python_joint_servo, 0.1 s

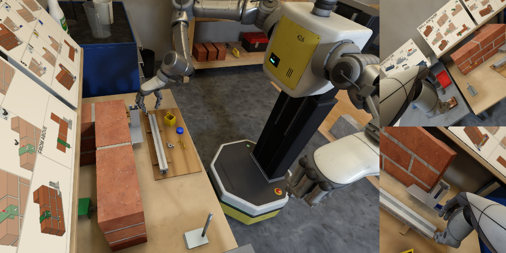R joints 75 50 -98 113 33 -65 102, 652 -119 97, 0 1 -100, 100 -2 0, 38, tips 14 24 134, 25 78 135, 7 78 135, -11 79 131. L joints 3 79 32 127 80 -93 31, 476 516 381, 0 0 -100, -100 0 0, 10, tips 15 -32 134, 17 -69 136, 7 -47 81, -11 -44 72. Torso joints 665. Base. Camera 774 637 732, -28 -66 -70, -95 31 9
right.servo_j([1.314, 0.874, -1.704, 1.980, 0.575, -1.134, 1.781])
right.gripper.move(0.038)
right.move_thumb(0.014, 0.024, 0.134)
right.move_index(0.025, 0.078, 0.135)
right.move_middle(0.007, 0.078, 0.135)
right.move_ring(-0.011, 0.079, 0.131)
left.servo_j([0.052, 1.377, 0.551, 2.208, 1.403, -1.628, 0.540])
left.gripper.move(0.010)
left.move_thumb(0.015, -0.032, 0.134)
left.move_index(0.017, -0.069, 0.136)
left.move_middle(0.007, -0.047, 0.081)
left.move_ring(-0.011, -0.044, 0.072)
torso.move(0.665)
base.move(0.000, 0.000, 0.000)

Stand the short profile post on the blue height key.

right.servo_j([1.314, 0.826, -1.705, 1.968, 0.578, -1.173, 1.815])
right.gripper.move(0.039)
left.servo_j([0.051, 1.377, 0.556, 2.214, 1.404, -1.631, 0.544])
left.move_thumb(0.016, -0.032, 0.134)
left.move_index(0.017, -0.070, 0.136)
left.move_middle(0.007, -0.048, 0.080)
left.move_ring(-0.011, -0.044, 0.071)
